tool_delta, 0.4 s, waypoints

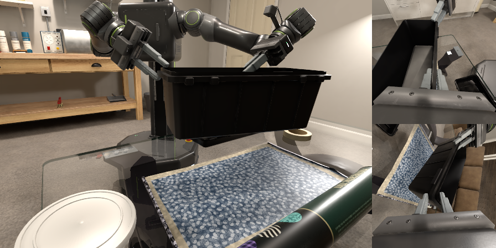R -66 31 529, 77 57 -28, 54 -82 -19, 29. L 171 37 600, -73 63 -25, -26 7 96, 13. Camera 336, 0 31 95, 100 -1 0

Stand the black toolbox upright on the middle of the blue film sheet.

R504530521500500500492 L491480473500499502488
